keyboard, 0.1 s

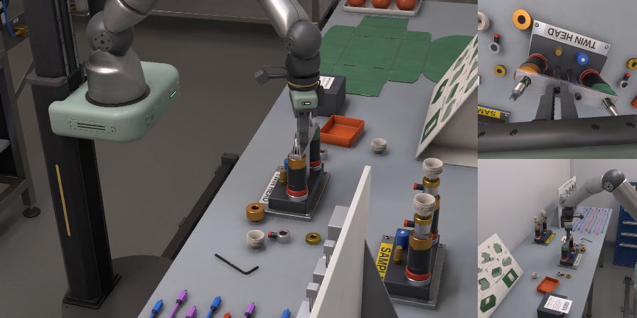R 107 833 1528, 0 100 0, -5 0 100, 8. Base. Camera 999, -2 50 87, 100 4 0

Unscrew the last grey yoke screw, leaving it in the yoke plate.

> q13 x8
